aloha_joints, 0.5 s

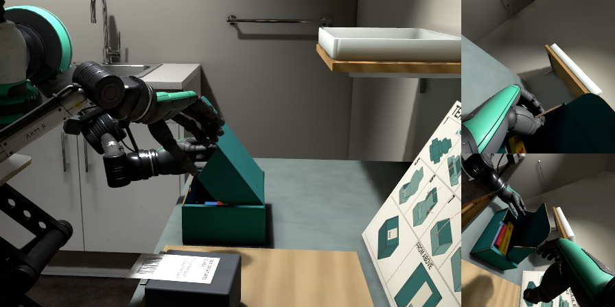R joints 16 60 5 129 86 -55 -51, 489 -200 992, 61 12 -78, 19 94 29, 75, tips 15 2 124, 21 92 125, 4 92 125, -13 93 121, -28 93 108. L joints 36 34 -72 118 118 89 2, 504 79 929, 92 -36 15, -36 -93 -2, 0, tips 15 -40 124, 21 -54 125, 4 -55 125, -12 -55 121, -28 -52 109. Torso joints 206. Base. Camera 583 -1133 1245, -4 96 -26, 100 5 1
[0.624, 0.597, -1.255, 2.062, 2.054, 1.560, 0.028, 0.00, 0.015, -0.040, 0.124, 0.021, -0.054, 0.125, 0.004, -0.055, 0.125, -0.012, -0.055, 0.121, -0.028, -0.052, 0.109, 0.283, 1.043, 0.085, 2.257, 1.493, -0.963, -0.891, 0.78, 0.015, 0.002, 0.124, 0.021, 0.092, 0.125, 0.004, 0.092, 0.125, -0.013, 0.093, 0.121, -0.028, 0.093, 0.108, 0.206, 0.000, 0.000, 0.000]

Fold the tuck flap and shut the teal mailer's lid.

[0.624, 0.601, -1.255, 2.067, 2.056, 1.556, 0.030, 0.00, 0.017, -0.055, 0.119, 0.020, -0.047, 0.122, 0.005, -0.050, 0.123, -0.012, -0.051, 0.120, -0.028, -0.052, 0.109, 0.719, 1.058, -0.169, 2.222, 1.262, -1.197, -0.062, 0.78, 0.015, 0.001, 0.124, 0.021, 0.091, 0.125, 0.004, 0.092, 0.125, -0.013, 0.093, 0.121, -0.028, 0.093, 0.108, 0.205, 0.000, 0.000, 0.000]
